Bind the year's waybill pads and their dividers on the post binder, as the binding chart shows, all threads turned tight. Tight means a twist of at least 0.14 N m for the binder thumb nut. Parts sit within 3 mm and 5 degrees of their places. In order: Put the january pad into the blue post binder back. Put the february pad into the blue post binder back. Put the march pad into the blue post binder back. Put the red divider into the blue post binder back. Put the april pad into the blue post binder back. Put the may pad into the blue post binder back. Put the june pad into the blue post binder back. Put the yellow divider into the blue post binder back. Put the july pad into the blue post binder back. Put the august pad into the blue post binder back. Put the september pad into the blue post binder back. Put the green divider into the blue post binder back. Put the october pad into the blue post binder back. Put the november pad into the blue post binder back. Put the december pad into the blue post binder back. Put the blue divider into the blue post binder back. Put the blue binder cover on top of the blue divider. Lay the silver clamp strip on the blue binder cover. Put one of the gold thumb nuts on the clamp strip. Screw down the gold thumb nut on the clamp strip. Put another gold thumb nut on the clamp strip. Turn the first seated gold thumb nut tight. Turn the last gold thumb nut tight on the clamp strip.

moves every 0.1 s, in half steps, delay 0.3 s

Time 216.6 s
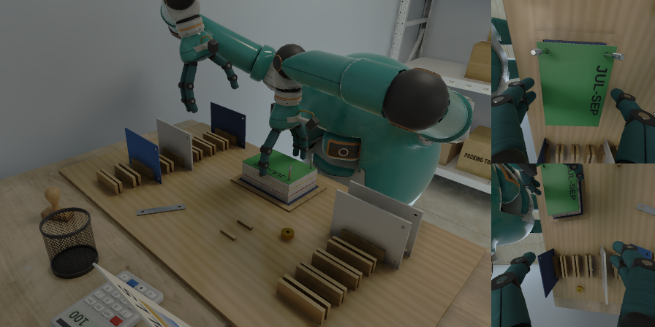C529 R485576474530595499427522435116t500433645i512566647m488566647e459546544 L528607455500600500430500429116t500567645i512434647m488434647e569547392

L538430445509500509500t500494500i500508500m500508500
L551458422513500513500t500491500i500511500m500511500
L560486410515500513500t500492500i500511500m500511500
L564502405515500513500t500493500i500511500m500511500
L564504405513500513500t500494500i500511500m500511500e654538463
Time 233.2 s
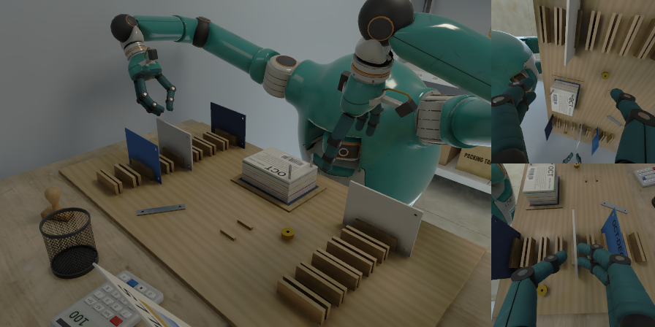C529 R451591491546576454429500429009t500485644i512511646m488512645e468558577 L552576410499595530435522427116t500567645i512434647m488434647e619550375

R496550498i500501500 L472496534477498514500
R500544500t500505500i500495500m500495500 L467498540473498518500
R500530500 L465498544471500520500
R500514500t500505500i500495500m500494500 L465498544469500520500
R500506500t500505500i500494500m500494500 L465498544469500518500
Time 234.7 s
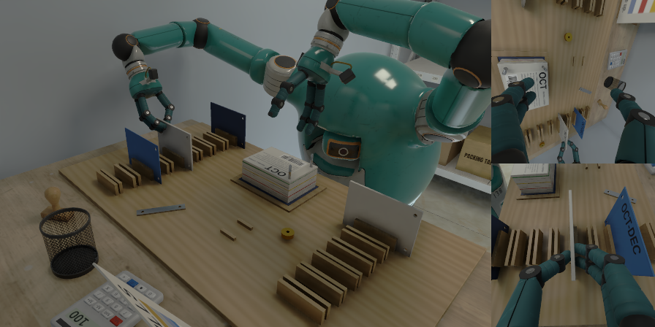C529 R450603490546576454429500429000t500491645i512508646m488508646e467559577 L527575438457582463444444439116t500567645i512434647m488434646e585528395

R538410463 L489500517490500507500
R545410457 L496500504496500502500
R547418453504500496500 L498500500
R551440448513500487500
R552466446521500479500e471490428 L500502500500500500500
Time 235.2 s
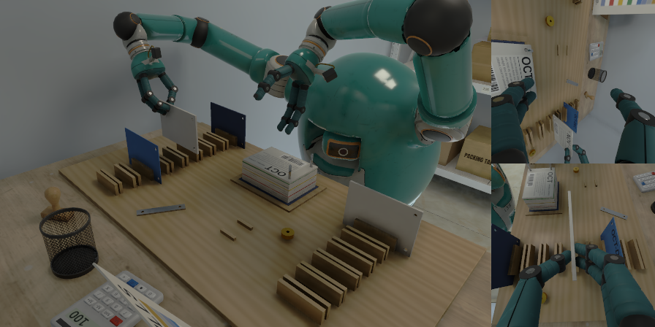C529 R456584484545576454429500429000t500492645i512508646m488507646e465557573 L520575446449569448452427451116t500567645i512434647m488434646e576523406

R549490449524498474500e475492430
R545504453526498472500
R543512455526500472500
R545514453526500472500 L500500500
R555510448526500472500
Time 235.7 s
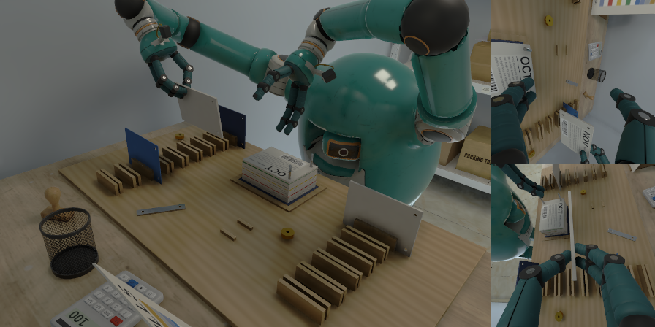C529 R470573470558575467432523431000t500492645i512508646m488507646e458555554 L520575445449568448452427451116t500567645i512434647m488434646e576522406

R564504442526500474500
R576498437524500476500e497498422
R582494436521500479500e499506422
R574490445515500483500e499518430
R557490456511502489500e498528442
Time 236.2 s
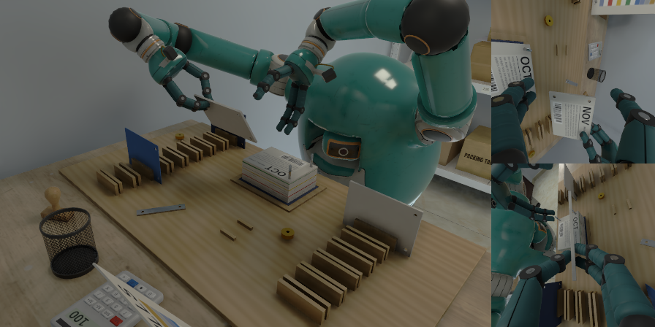C529 R486575456576563485442556441000t500492645i512508646m488507646e455557534 L520575445449568448452427451116t500567645i512434647m488434646e576523406

R532494476506502494500e500516468
R510498493e499506492
Re498506500
hold
hold
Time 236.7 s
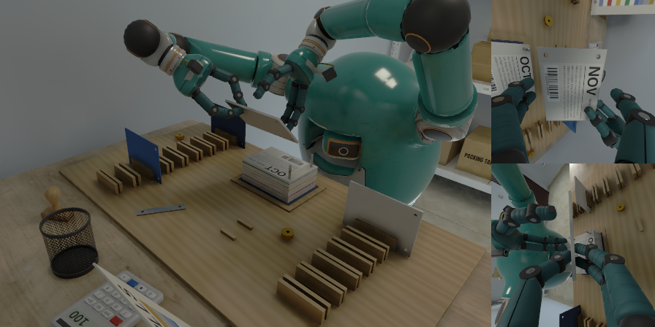C529 R501574445583556492449569448000t500492645i512508646m488507646e454561521 L520575445449569448452427451116t500567645i512434647m488434646e576523406

hold
hold
L498500500
L494506498504496496500
L490512497507494489500
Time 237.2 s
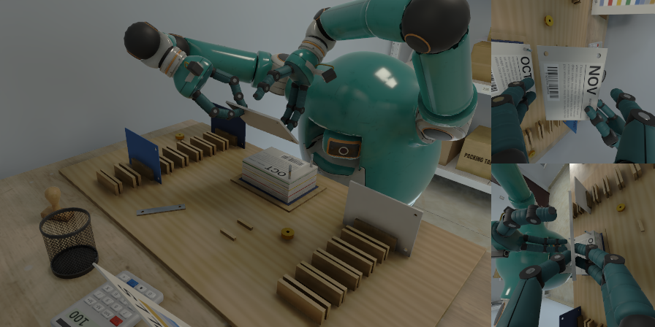C529 R501573445583555491449569448000t500492645i512508646m488507646e454561522 L520575445449568448452427451116t500567645i512434647m488434646e576522406

L483520491
L483524487502500498500t500496500i500504500m500505500
L491514489t500488500i500512500m500512500
Li500512500m500512500
Lt500498500i500501500m500501500
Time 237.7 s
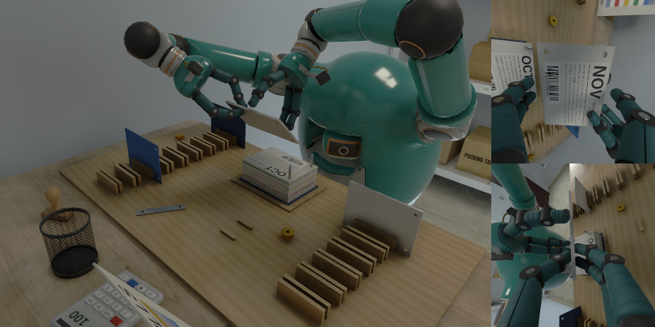C529 R501573445583555491449568448000t500492645i512508646m488507646e454561522 L517579444453572449450431448114t500566645i512435647m488435647e574525405

Lt500494502i500504502m500505502
L500500500t500485502i500510502m500511502
Lt500480502i500515502m500516502
hold
Lt500479500i500517500m500518500
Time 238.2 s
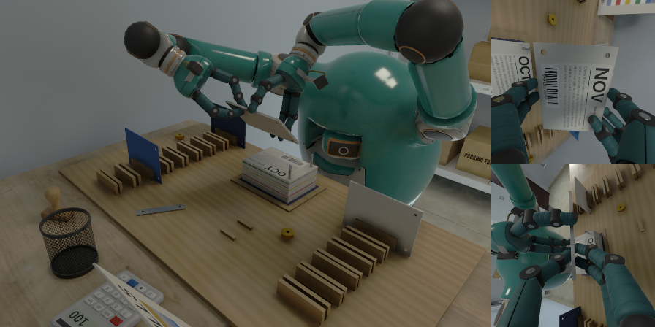C529 R501573445583555491449568448000t500492645i512508646m488507646e454561522 L517579443453572450450431448101t500560646i512442647m488442647e574525404

hold
Lt500479500
Rt500518490i500486493m500486493 Li500516501m500517501
Rt500506497i500495498m500495498
R498498500t500499500i500501500m500501500e500504494
Rt500498500i500502500m500502500e498514494
R496498500t500497500i500503500m500503500
R490492501t500496500i500504500m500504500
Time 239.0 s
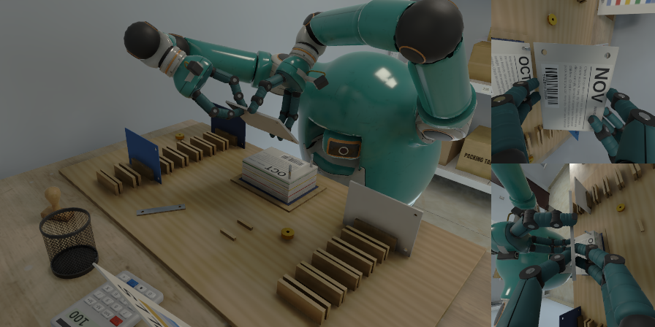C529 R501573445583555491449568448000t500491645i512508646m488508646e454562522 L517579443453572450450431448099t500559646i512443647m488443647e574526404

R482488503500498502500t500496500m500504500 L500502502502500498500
R469484514499498508500t500490500i500510500m500511500 L503510508509500491500
R458484529499498516500t500496500i500504500m500504500 L507518514517500485500
R463494547498494526500t500490500i500511500m500511500 L509524519523502478500
R476506560496492534500t500497500i500504500m500504500 L509526521526502476500
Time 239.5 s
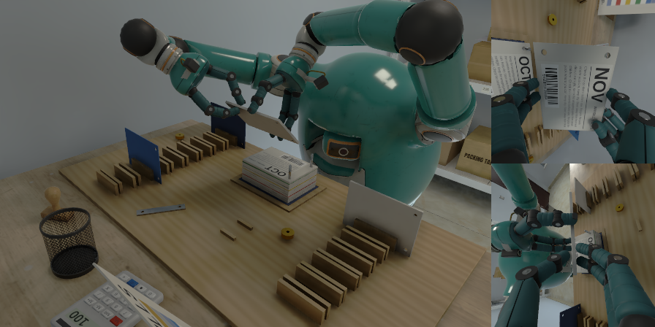C529 R498571446582557492448568448011t500485645i512513647m488513647e454562521 L517580444454574451449432447099t500559646i512443647m488443647e574527404

R482514563494492536500t500489500i500511500m500511500 L512528523528500474500
R484516565495494538500t500497500i500503500m500504500 L512530523528500474500
R482516565497494538500t500489500i500510500m500510500 L510530523528502474500
R484516561496492536500t500497500i500504500m500503500 L510532523528502474500
R486514553496492532500t500489500i500511500m500511500 L512532523528502474500
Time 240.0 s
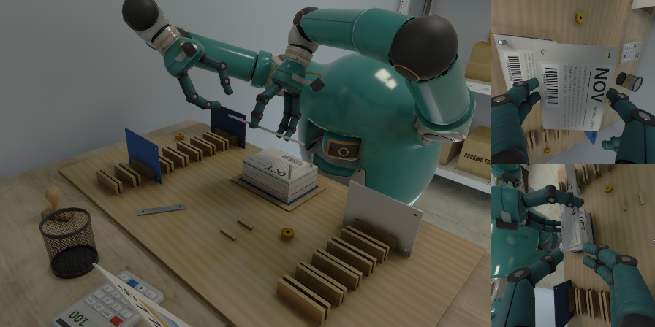C529 R489572460564577493435549442034t500474645i512525647m488525647e455557534 L520587450472591470437459434099t500559646i512443647m488443647e571534400

R489510541498496524500t500484500i500517500m500516500 L511530521528502474500
R494504522499498512500t500477500i500523500m500524500 L509524517523502478500
R498500506500498504500t500472500i500527500m500527500 L505518514517500485500
Rt500479500i500522499m500522499 L503510508509500491500
Rt500487500i500514499m500514499
